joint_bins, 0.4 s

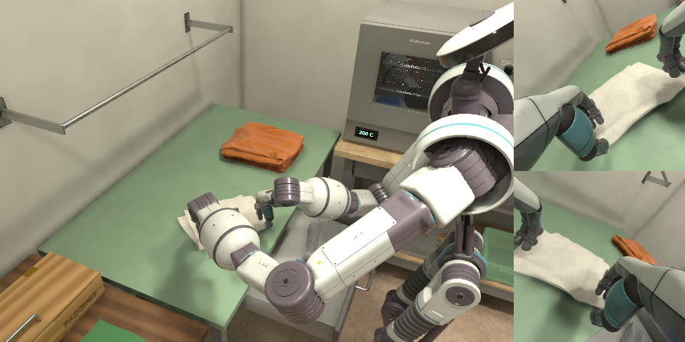R joints 31 -1 -45 103 -29 -114 77, 578 55 871, 3 -2 -100, 69 -72 4, 32, tips 21 32 153, 30 84 154, 5 84 155. L joints 59 46 -61 87 73 -47 -16, 740 207 867, 2 -3 -100, -69 72 -3, 32, tips 21 -32 153, 30 -84 155, 6 -84 155. Torso joints 550. Base. Camera 107 1175 1938, 34 -75 -57, -91 -42 1

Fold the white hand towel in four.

135 135 144 128 139 133 116 68 128 128 128 128 128 128 128 128 128 143 109 122 110 126 120 131 68 128 128 128 128 128 128 128 128 128 128 128 128 128
